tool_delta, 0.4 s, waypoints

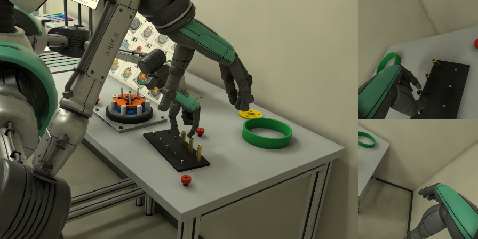R 51 256 636, 0 100 0, 95 0 32, 96, tips 15 -12 123, 21 106 124, 4 106 125, -13 107 122, -28 104 102. L 52 567 1161, 0 100 0, -99 0 16, 11, tips 15 -27 124, 16 -64 125, 6 -43 73, -10 -40 65, -21 -39 59. Base. Camera 1469, 3 41 91, 100 -7 0

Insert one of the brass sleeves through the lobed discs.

R500500500 L500500500500500500492t500494500i500506501m500500501r500500500l500500501 B500500500
